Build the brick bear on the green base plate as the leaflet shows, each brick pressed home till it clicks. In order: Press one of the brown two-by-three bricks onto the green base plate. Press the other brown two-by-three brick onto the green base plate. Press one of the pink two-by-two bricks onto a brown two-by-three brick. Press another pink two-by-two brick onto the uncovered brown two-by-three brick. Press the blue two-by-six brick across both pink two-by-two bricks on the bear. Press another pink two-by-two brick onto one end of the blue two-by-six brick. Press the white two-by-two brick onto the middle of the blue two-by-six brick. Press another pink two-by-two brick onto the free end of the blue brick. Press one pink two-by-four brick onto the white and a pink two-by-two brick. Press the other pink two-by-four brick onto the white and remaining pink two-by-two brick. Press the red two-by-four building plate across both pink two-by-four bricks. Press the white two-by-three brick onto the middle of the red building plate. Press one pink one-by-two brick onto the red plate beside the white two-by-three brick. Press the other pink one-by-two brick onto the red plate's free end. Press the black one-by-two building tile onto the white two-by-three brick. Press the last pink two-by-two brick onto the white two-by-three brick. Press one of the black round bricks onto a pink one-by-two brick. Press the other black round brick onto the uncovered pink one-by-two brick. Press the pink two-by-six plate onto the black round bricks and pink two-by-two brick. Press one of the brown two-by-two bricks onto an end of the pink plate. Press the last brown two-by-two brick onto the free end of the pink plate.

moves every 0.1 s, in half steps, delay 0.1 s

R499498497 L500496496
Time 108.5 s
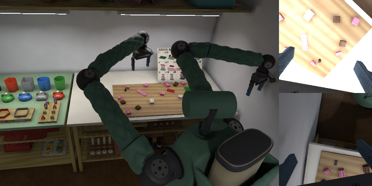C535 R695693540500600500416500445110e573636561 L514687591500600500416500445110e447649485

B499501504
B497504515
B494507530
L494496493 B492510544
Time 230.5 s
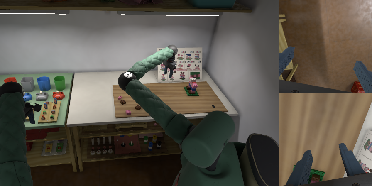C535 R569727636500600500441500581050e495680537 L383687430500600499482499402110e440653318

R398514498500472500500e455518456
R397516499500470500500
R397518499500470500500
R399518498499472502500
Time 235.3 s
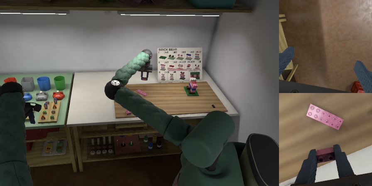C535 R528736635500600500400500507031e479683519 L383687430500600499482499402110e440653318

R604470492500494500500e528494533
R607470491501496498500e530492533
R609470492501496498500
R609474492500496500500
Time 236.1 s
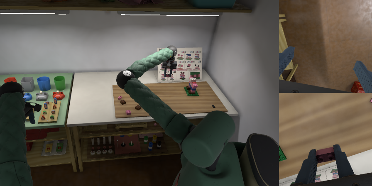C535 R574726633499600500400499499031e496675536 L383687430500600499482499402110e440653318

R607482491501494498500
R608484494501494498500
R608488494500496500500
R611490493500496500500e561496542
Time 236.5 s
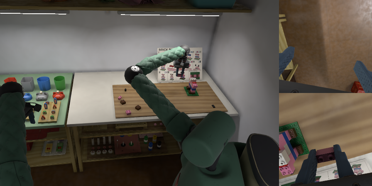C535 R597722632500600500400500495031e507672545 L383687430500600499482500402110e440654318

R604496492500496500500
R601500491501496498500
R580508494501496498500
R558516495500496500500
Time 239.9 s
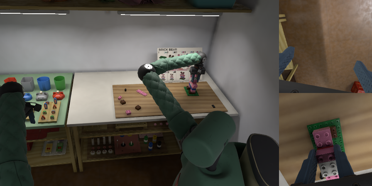C535 R628734630501600500400501490031e526676558 L383687430500600499482499402110e440654318

hold
hold
hold
hold
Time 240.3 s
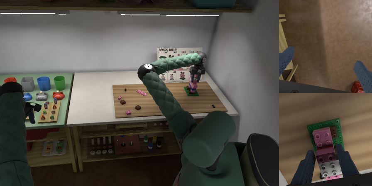C535 R627734630501600501400501491040e526676558 L383687430500600499482499402110e440654318

R501494498
R501482498e497492497
R501466496500500500510e497490497
R500450496
R493446495
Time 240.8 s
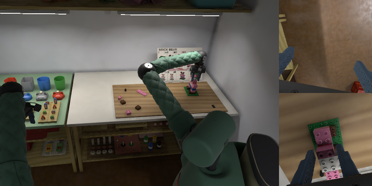C535 R627730630501600500400501491040e526674558 L383687430500600499482499402110e440654318

R469460492499494502500
R442476488500488500500
R416488483500484500500
R401496479500480500500
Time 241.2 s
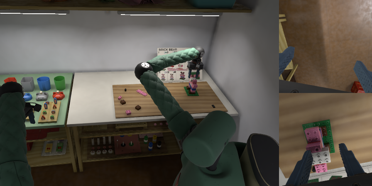C535 R618723628501600501401501485050e521671554 L383687430500600499482499402110e440654318

R395502477500478500500
R395506477500478500500e419504439
R399508477499480502500e427502440
R397510478499480502500e430506439
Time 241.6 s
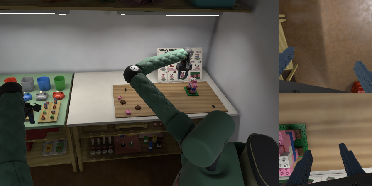C535 R596724624501600501405501470050e504671542 L383687430500600499482499402110e440654318

R397512478500480500500e430512437
R395512477500480500500
R395512477500480500500
R399512479500480500500
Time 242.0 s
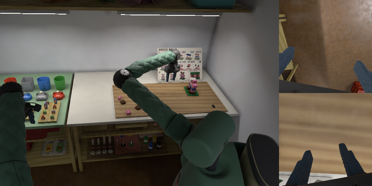C535 R570728619501600501411501454050e487672525 L383687430500600499482499402110e440653318

R401514477499480502500
R397516478499478502500
R397516478500478500500e453514436
R397516478500480500500
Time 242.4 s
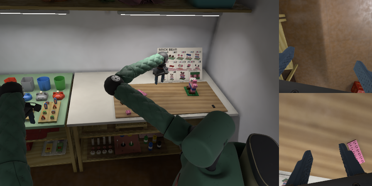C535 R550732615500600501419500442050e478674515 L383687430500600499482499402110e440653318

R397516478500480500500
R397518478500480500500
R397520478499478502500
R399520479499478502500
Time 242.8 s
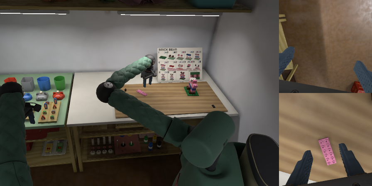C535 R528736610501600501428501430050e469676501 L383687430500600499482499402110e440653318

R401520479500480500500e472522448
R399522479500480500500e473522448
R399524477499480502500e476524452
R403524478499480502500e479530457
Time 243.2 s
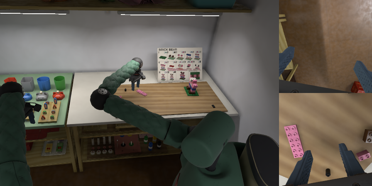C535 R505742606500600500440500420050e463679489 L383687430500600499482499402110e440653318

R404526481500480500500e480530458
R409528480502480501500
R421530481502484501500
R441528485499488502500
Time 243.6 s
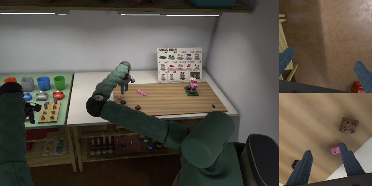C535 R485749602500600500453500412050e459683480 L383687430500600499482499402110e440653318

R464524492499492502500
R484518496500494500500
R497510497
hold
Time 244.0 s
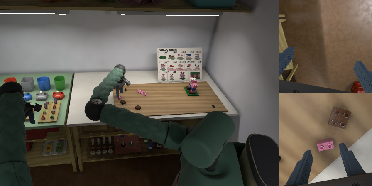C535 R478754600500600500458500409050e458687477 L383687430500600499482499402110e440653318

hold
hold
R500512500
R500528500
R500530500e500520506
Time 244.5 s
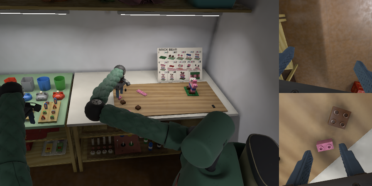C535 R478756600500600500458500409050e458689477 L383687430500600499482500402110e440653318

R500522500e501516509
R501510498e500518506
hold
hold
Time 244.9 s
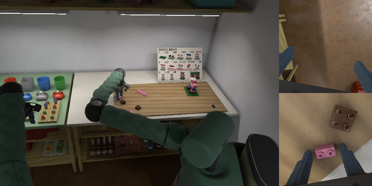C535 R477762601500600500458500409050e458691477 L383687430500600499482499402110e440653318

R501496496502500501460
R501496498502500501460
R503496499500500500460
R503496499500500500469
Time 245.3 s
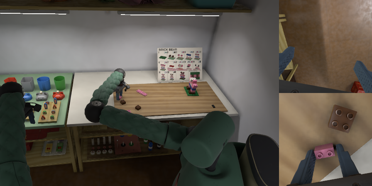C535 R477762600500600501458501409031e457691477 L383687430500600499482499402110e440653318

hold
hold
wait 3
R503478499
R507458499500502500500
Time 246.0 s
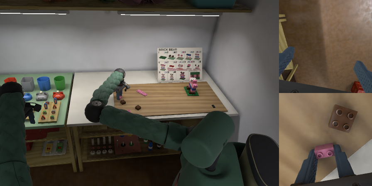C535 R477762601500600500458500409031e458691477 L383687430500600499482499402110e440653318

R528436505499508502500
R551426512499514502500
R574430519500518500500e516472536
R589438525500520500500e519474544
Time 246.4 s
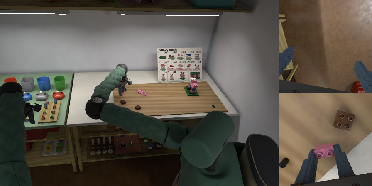C535 R483750602499600500453500412031e459685479 L383687430500600499482500402110e440653318

R599448527500522500500e520484551
R601454528500520500500e521492554
R605458527501520498500e525488555
R604464527501520498500
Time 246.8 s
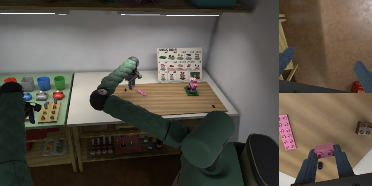C535 R503739608499600500440500420031e464678489 L383687430500600499482499402110e440653318

R607464528500522500500
R605468527500520500500
R609470529500522500500
R607474528500520500500
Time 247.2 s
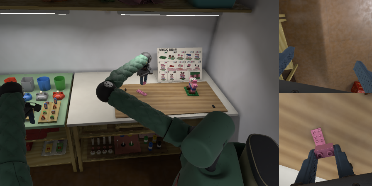C535 R526732615500600500428500430031e471674503 L383687430500600499482500402110e440653318

R607474528500520500500e541496564
R607476528501520498500e544494563
R607476528501520498500
R607478528500520500500
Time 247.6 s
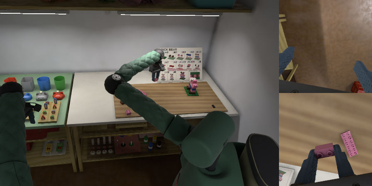C535 R549728622500600500418500442031e480671517 L383687430500600499482499402110e440653318

R609480529500522500500
R609482529502522501500
R609484529502520501500
R609484529500520500500e562502560
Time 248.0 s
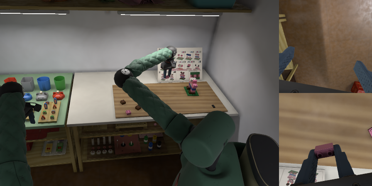C535 R572724628500600500410500456031e493670532 L383687430500600499482499402110e440653318

R612486528501520498500e567502559
R609486529501520498500
R612490528500522500500
R609494529502522501500
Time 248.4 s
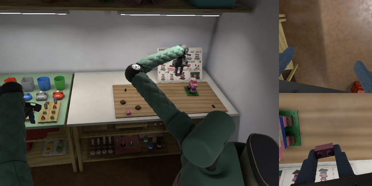C535 R595722635500600500405500470031e509670545 L383687430500600499482500402110e440653318

R607496528502520501500
R604500527500518500500
R588508523501516498500
R562516516503512499500e545516527
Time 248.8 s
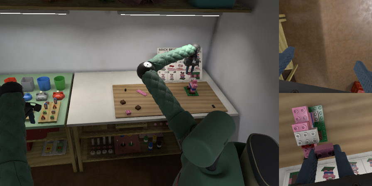C535 R618722642500600499401499485031e527672557 L383687430500600499482500402110e440654318

R534520507502508501500e523512513
R511520500e503510503
R501512496
hold
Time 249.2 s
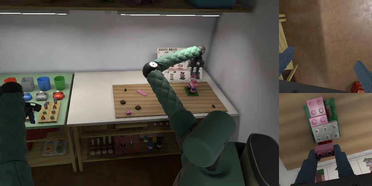C535 R626727644499600500400499491031e533673561 L383687430500600499482500402110e440654318

hold
hold
R502504501501500498500
R501510503499498497500
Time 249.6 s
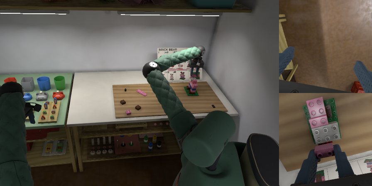C535 R626727644500600500400500491031e533673561 L383687430500600499482499402110e440654318

R502516501
R501518496500500500500
R502516494
R501512496
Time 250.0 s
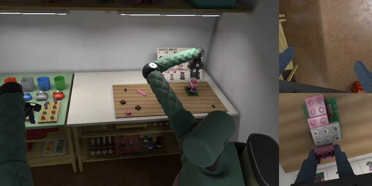C535 R626731644501600500400501490031e533675561 L383687430500600499482499402110e440654318

R501510498
R501506498
hold
hold
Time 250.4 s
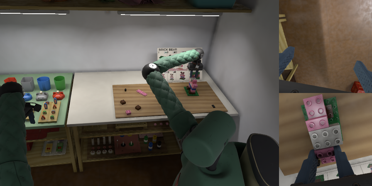C535 R626734644501600500400501491031e533676562 L383687430500600499482500402110e440654318

R503504499
R503508499
R503508499
R501510498
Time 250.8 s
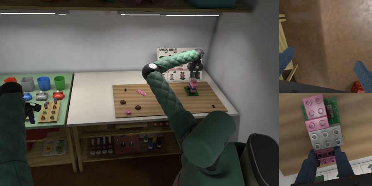C535 R626734644501600500400501491031e533677562 L383687430500600499482500402110e440654318

hold
hold
R503504499
R503498499499500502510
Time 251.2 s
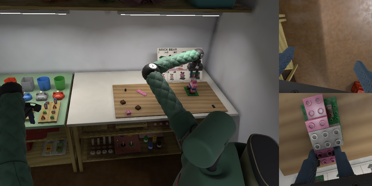C535 R626734644501600500400501491031e533677562 L383687430500600500482500402110e440654318

R503498499500500500509
hold
hold
R502488494
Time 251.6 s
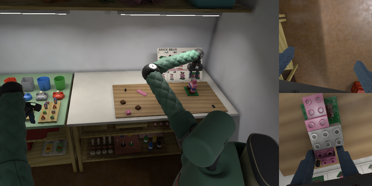C535 R626735645501600500400501491040e533677562 L383687430500600499482499402110e440654318

R501478496
R501464496500502500510
R506452490500512500500
R513444479500524500500
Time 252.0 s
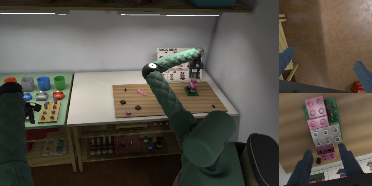C535 R626730644501600500400501492050e533676561 L383687430500600499482499402110e440654318

R523452464499532502500e496488494
R534462449501536503500
R539478440502538501500
R540492438500536500500
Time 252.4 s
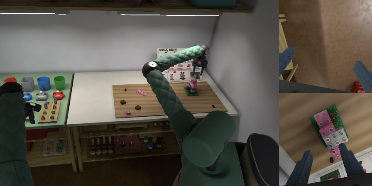C535 R632721636500600500401500517050e533673561 L383687430500600499482500402110e440654318

R540504438498536499500
R541512437498536499500
R541516437500538500500
R541518437500538500500
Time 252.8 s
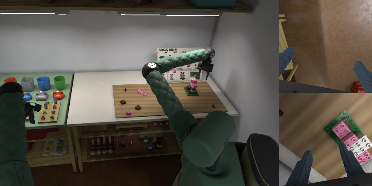C535 R640723623501600500409501542050e532675561 L383687430500600499482499402110e440654318

R538522438500536500500
R537526441500536500500
R537530441500538500500
R536532443500536500500
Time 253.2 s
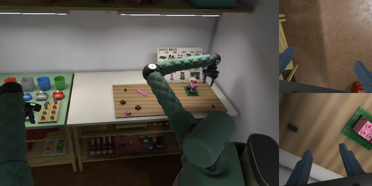C535 R649730609500600500427500569050e534678563 L383687430500600499482500402110e440654318

R535534445500536500500
R534538447500536500500
R534542447500538500500
R531544450499538502500
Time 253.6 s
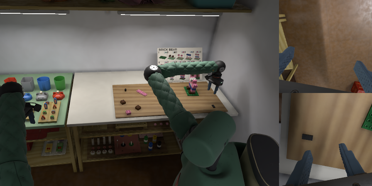C535 R655737599500600500445500584050e536681564 L383687430500600499482499402110e440654318

R529546456499536502500
R524548462500534500500
R518544471500528500500
R513540479500524500500
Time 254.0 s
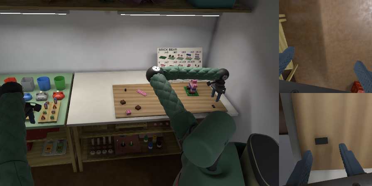C535 R661748590500600500470500595050e540684566 L383687430500600499482499402110e440654318

R506530490500514500500
R502522494500508500500
hold
hold
